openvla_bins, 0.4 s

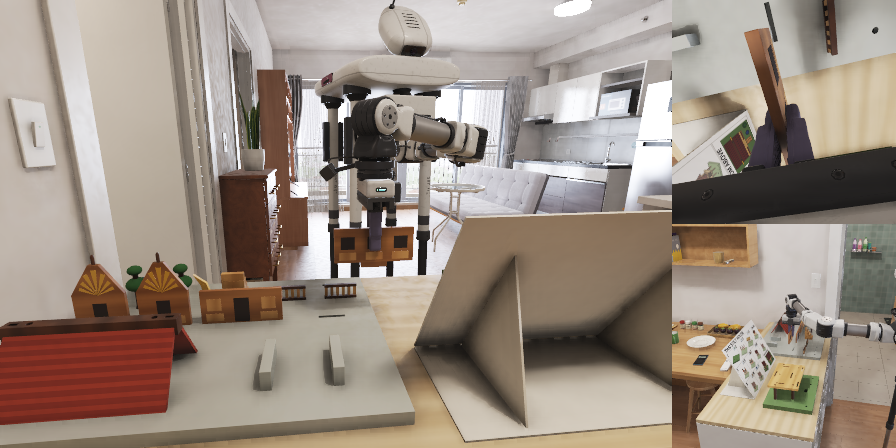R 71 35 625, 2 97 23, -9 -22 97, 8. Base. Camera 344, -1 -97 -23

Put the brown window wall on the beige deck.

211 121 133 128 128 128 0 128 128 128
